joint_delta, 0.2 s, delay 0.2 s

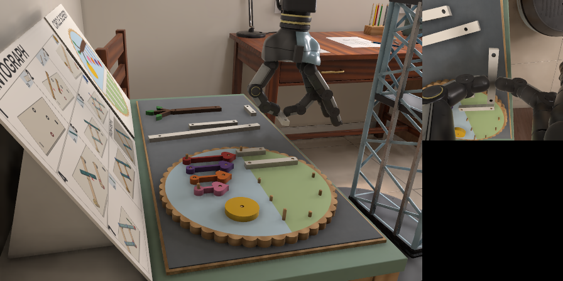R joints -37 69 -14 122 -41 -20 -93, 492 179 834, 7 4 -100, -96 27 -6, 7, tips 0 -16 158, 30 112 167, 0 13 160, -30 111 168. Torso joints 776. Camera 882 869 1123, -29 -86 -42, -95 31 2

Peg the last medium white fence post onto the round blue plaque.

R445494496514683415573493t500501499i500500500m500498499r500500499
